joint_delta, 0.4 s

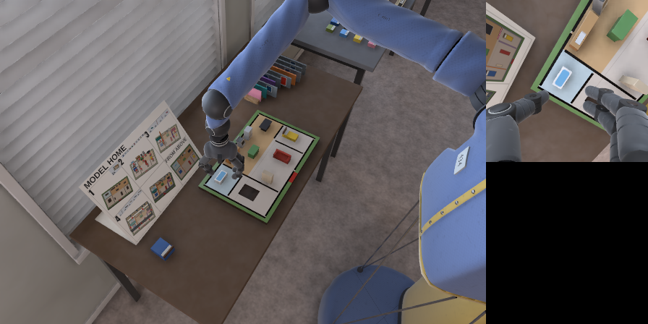R joints 96 27 -119 94 -65 5 -37, 788 -140 103, -3 -1 -100, -97 -23 3, 63, tips 0 -44 176, 15 42 178, -15 41 178. Torso joints 804. Base. Camera 526 592 1285, 14 -55 -82, -97 -26 1

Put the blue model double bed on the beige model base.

R498381488394515546324501t500500500i500500500m500501500 T502 B500500500
